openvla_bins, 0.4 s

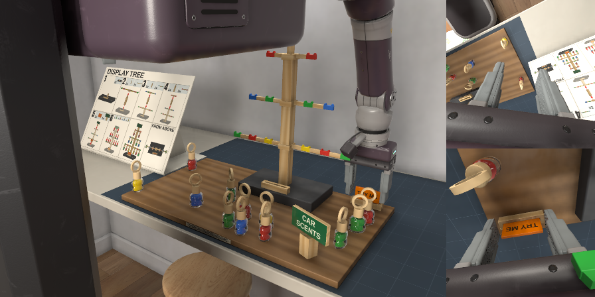R 323 97 876, 6 92 39, -79 -19 58, 65. L -271 -215 922, 1 95 32, -30 -30 91, 46. Base. Camera 432, -1 -95 -32

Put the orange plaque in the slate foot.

128 125 127 128 128 127 122 128 128 128 128 128 128 125 128 128 128
